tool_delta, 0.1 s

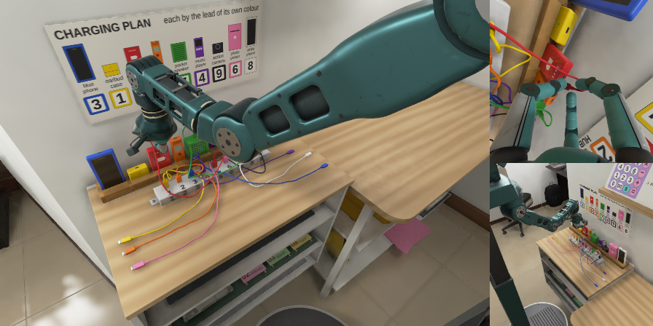R -255 450 606, -36 77 53, -43 -64 64, 18, tips 0 -18 153, 15 8 152, -15 8 152. Base. Camera 592, 1 67 74, 100 -1 0

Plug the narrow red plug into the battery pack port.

R501499501500500500499t500500500i500500500m500500500 B500500500
